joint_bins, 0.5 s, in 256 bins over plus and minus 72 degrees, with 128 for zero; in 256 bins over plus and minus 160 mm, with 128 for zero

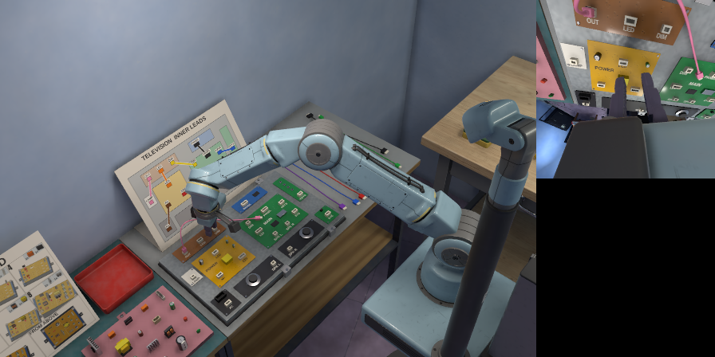R joints -21 53 20 71 -39 64 4, 620 335 121, 8 2 -100, 39 -92 1, 20. Torso joints 573. Base. Camera -267 877 1343, 53 -46 -71, -71 -70 -7

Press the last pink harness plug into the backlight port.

128 144 120 99 107 195 58 72 128 128 128 128
